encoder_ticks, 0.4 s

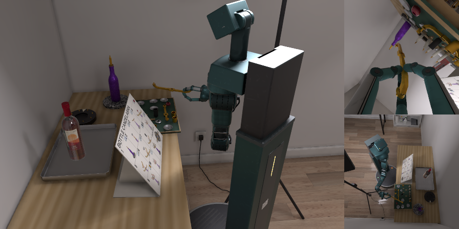R joints 57 16 98 83 -52 -160, 517 -242 141, 81 58 9, -57 81 -15, 3, tips 0 -7 150, 12 7 151, -8 5 149. Torso joints 459. Base. Camera -511 856 901, 61 -59 -52, -70 -71 -2
2693,2233,3160,2996,1457,222,3,0,-7,150,12,7,151,-8,5,149,459,0,0,2048

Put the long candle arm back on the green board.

2693,2233,3161,2996,1457,224,20,4,3,144,-30,-7,113,24,-2,128,429,0,0,2048
